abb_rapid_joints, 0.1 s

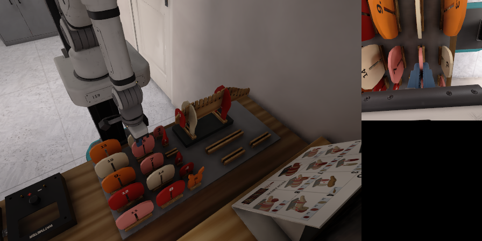R joints -2 33 136 0 10 90, 416 14 893, 0 0 -100, -100 -3 0, 5. Torso joints 591. Base. Camera 853 -107 1495, -55 38 -74, 55 84 3
MoveAbsJ [-2.2,33.5,136.3,0.3,10.0,90.2], vmax, fine, tool0;
g_MoveTo 4.8;
Set_torso [590.7];
Set_base [0.0,0.0,0.0];

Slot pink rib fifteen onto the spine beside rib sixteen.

MoveAbsJ [-2.7,29.2,136.6,0.3,14.0,82.7], vmax, fine, tool0;
g_MoveTo 0.0;
Set_base [-0.1,0.0,0.0];
